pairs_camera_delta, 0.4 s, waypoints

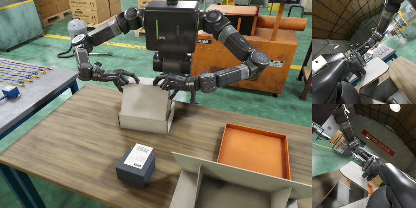R -128 -87 1131, 67 65 36, 73 -49 -47, 85, tips 15 -4 124, 24 97 125, 6 97 125, -10 41 66, -22 39 60. L 36 -67 1093, -57 50 65, 74 66 14, 86, tips 14 6 124, 24 -94 125, 6 -95 125, -9 -41 64, -21 -40 58. Base. Camera 778, -4 -81 -59

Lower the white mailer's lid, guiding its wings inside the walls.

R: position x=+2 y=+0 z=+4 rotation rx=+0.0 ry=-1.2 rz=-0.8 grip=-3 thumb thumb_x=+1 thumb_y=+4 thumb_z=+1 index index_x=+0 index_y=+0 index_z=+0 middle middle_x=+0 middle_y=+0 middle_z=+0 ring ring_x=+0 ring_y=+0 ring_z=-1 little little_x=+0 little_y=+0 little_z=-1 | L: position x=+1 y=+0 z=+7 rotation rx=+0.3 ry=+0.9 rz=+1.2 grip=-1 thumb thumb_x=+1 thumb_y=-4 thumb_z=+0 index index_x=+0 index_y=-3 index_z=+0 middle middle_x=+0 middle_y=-2 middle_z=+0 ring ring_x=+0 ring_y=+1 ring_z=+2 little little_x=+0 little_y=+0 little_z=+2 | base forward=+0 left=+0 turn_left=+0.0
